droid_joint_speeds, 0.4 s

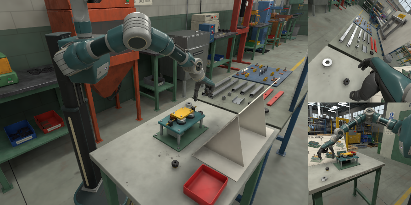R joints 114 8 -138 79 123 -20 8, 631 80 120, -1 1 -100, 70 71 0, 75, tips 15 1 124, 24 92 125, 6 92 125, -10 41 65, -21 39 59. Torso joints 720. Base. Camera 584 -860 566, -20 86 -46, 98 21 -3

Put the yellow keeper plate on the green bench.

[0.42, -0.06, -0.30, 0.46, -1.02, 0.02, 1.88, 0.21, 0.000, 0.000, 0.000, 0.000, 0.000, 0.000, 0.000, 0.000, 0.000, 0.000, -0.003, 0.001, 0.000, 0.000, 0.000, -0.002, 0.000, 0.000, 0.000]
